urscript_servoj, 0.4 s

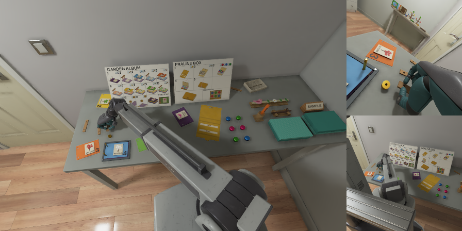R joints -36 75 195 36 -57 -62, 556 502 23, -7 1 -100, 9 100 0, 0, tips 18 34 105, 20 60 104, 7 32 73, -8 29 67, -17 31 59. Torso joints 675. Base. Camera 25 164 864, 57 -7 -82, -12 -99 0
servoj([-0.6347, 1.3114, 0.195, 0.6278, -0.9888, -1.0894])
rq_move(255)
set_thumb([0.018, 0.034, 0.105])
set_index([0.020, 0.060, 0.104])
set_middle([0.007, 0.032, 0.073])
set_ring([-0.008, 0.029, 0.067])
set_little([-0.017, 0.031, 0.059])
set_torso([0.675])
set_base([0.000, 0.000, 0.0000])

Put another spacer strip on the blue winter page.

servoj([-0.6405, 1.3176, 0.190, 0.6213, -0.9958, -1.0754])
set_thumb([0.019, 0.042, 0.100])
set_index([0.020, 0.052, 0.099])
set_middle([0.007, 0.032, 0.071])
set_ring([-0.008, 0.028, 0.064])
set_little([-0.016, 0.031, 0.058])
